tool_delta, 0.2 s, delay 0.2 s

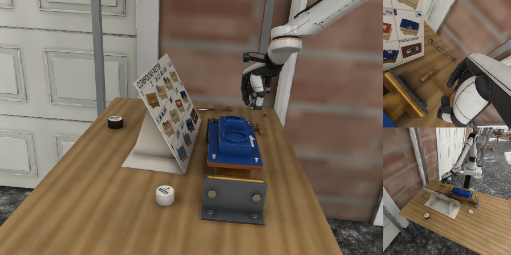R 231 395 1107, 0 100 -1, -23 1 97, 12, tips 24 42 155, 25 90 157, 9 61 105, -14 57 94, -30 55 84. Base. Camera 516, 2 40 92, 100 -6 0

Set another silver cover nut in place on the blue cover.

R482562505499500533499t500500500i500500500m500500500r500500500l500500500 B500500500
